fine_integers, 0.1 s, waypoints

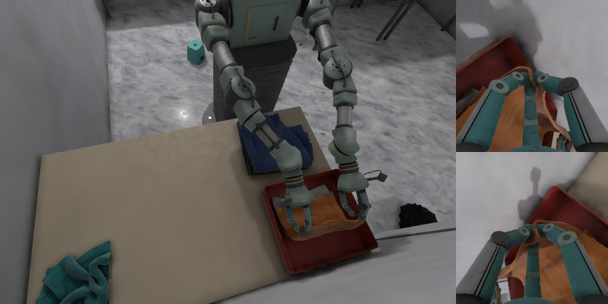R 880 -99 142, 92 0 -40, -40 0 -92, 1, tips 0 -5 148, 7 9 148, -7 7 148. L 885 98 148, 92 0 -40, 40 0 92, 0, tips 0 8 147, 5 -6 147, -5 -7 147. Base. Camera 888 -405 897, -41 16 -90, 27 96 5
88042,-9896,14191,-15019,15059,-9916,89,0,-450,14751,687,862,14796,-721,665,14753,88529,9836,14834,15053,15059,9802,39,0,843,14692,473,-589,14732,-539,-671,14732,0,0,0

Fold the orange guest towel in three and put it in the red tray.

88276,-9825,13911,-14986,15034,-9945,3865,0,2478,12659,-2537,-1449,11697,2519,-1492,11735,88769,9790,14551,15096,15047,9772,3682,0,-1865,12838,-2758,1593,11621,2525,1466,11768,-7,60,3
